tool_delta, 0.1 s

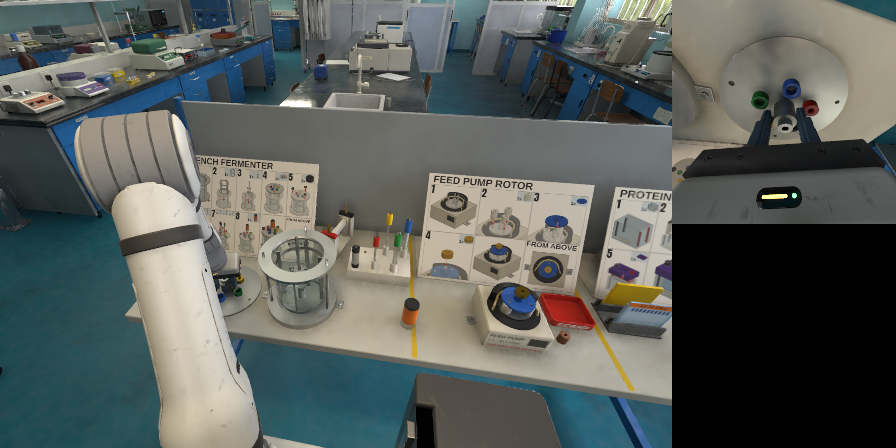R -302 646 584, -4 95 31, -99 0 -15, 35. Base. Head -80 37. Camera 1458, 0 60 80, 100 0 0

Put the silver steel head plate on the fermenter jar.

R499501499500500500485 B500500500
